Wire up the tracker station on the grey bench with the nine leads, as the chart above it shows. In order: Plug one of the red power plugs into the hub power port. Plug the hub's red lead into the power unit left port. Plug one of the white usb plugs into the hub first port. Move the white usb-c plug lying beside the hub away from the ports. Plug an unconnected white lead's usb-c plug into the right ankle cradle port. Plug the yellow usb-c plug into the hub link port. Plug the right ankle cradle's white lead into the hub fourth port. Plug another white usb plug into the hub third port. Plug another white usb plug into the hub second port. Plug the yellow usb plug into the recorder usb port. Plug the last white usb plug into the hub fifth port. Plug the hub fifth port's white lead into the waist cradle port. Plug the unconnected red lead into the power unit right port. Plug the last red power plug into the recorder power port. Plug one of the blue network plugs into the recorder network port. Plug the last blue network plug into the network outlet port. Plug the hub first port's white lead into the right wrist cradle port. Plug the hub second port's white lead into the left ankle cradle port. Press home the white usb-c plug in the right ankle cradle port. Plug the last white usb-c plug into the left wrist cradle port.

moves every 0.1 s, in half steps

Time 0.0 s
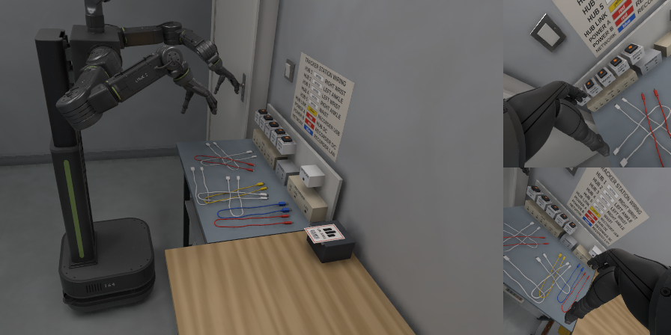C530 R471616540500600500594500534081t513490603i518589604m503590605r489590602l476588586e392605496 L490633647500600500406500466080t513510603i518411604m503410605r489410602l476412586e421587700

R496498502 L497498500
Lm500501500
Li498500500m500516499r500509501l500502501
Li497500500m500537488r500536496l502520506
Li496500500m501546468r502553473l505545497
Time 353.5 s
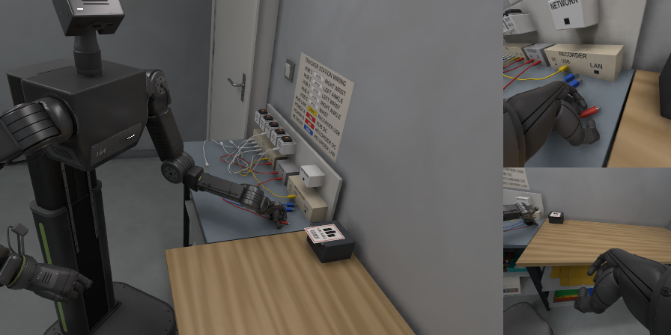C530 R422666395509585552599500483014t514520590i514558591m506536562r492534555l482533550e329633407 L555711519549585480462500407013t514479590i514443591m506463562r492467555l482467550e455669536

Lt500495500i500505500
hold
Li501505500
Li501505500
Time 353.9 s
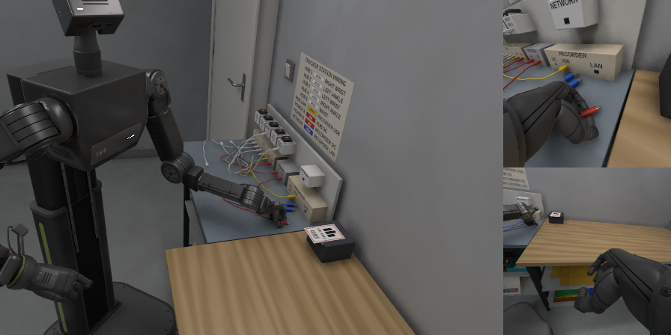C530 R422666395509585552599500483014t514520590i514558591m506536562r492534555l482533550e329633407 L555711519549585480462500408006t515474590i515448591m506463562r492467555l482467550e455669536

Lt500498500i501505500
Li500505500
Lt500497500i499500500
Lt500499500i500502499
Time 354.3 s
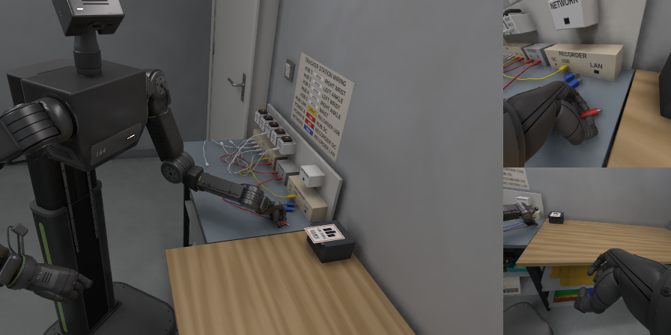C530 R422666395509585552599500483014t514520590i514558591m506536562r492534555l482533550e329633407 L555711519549585480462500408002t515473590i515452592m506463562r492467555l482467550e455669536

Lt500496498i501505497m500500498r500499498l501500498
Lt500494497i501508496m500500497r500500497
Lt500493497l501500498
Lt500496498i501505498m500500497r500500498l500500498
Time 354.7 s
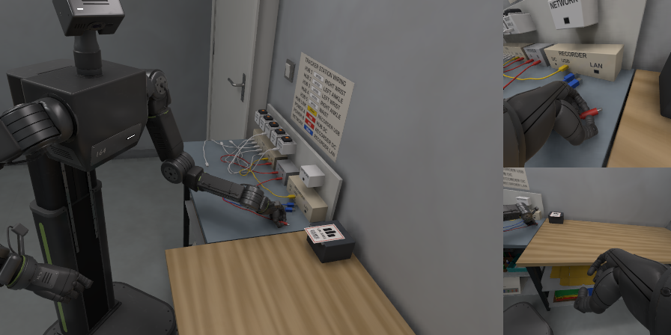C530 R422666395509585552599500483014t514520590i514558591m506536562r492534555l482533550e329633407 L555711519549585480462500408001t515472590i516454591m506463559r492467553l482467548e455669536

Lt500497499i501503499r500500498l500500498
Lm500500497r500500498l500500498
Lr500499498
Ll500499499
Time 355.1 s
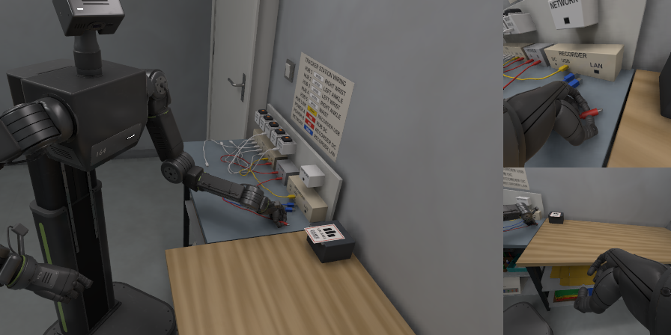C530 R422666395509585552599500483014t514520590i514558591m506536562r492534555l482533550e329633407 L555711519549585480462500408002t515473590i516454592m506463556r492466550l482467546e455669536

Lt500496499i500504498
L500494503t500493497i500507496r500499499
L499486504t500491497i501508496m500500498l500500499
L497466508498498499500r500499498l500500498
